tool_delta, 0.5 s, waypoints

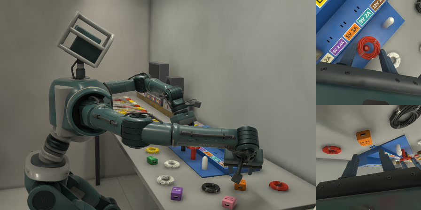R 277 397 954, 15 71 69, -98 1 20, 50. L 145 389 1219, 35 88 -31, -66 0 -75, 56. Base. Camera 463, 0 19 98, 100 -2 0

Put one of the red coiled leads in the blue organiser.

R500500500 L483497527500500500497 B500500500
